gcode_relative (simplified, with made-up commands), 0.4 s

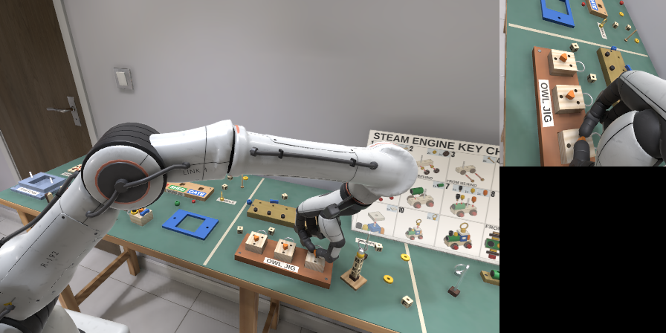R 380 -515 50, -11 -11 -99, 71 69 -15, 0, tips 25 52 154, 26 81 156, 9 64 89, -14 61 80, -31 60 72. Camera -124 -455 530, 87 19 -45, 23 -97 2

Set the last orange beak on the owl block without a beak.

G91 G1 X-0.4 Y-0.2 Z-6.0 A0.0 B0.0 C0.0 S0.1
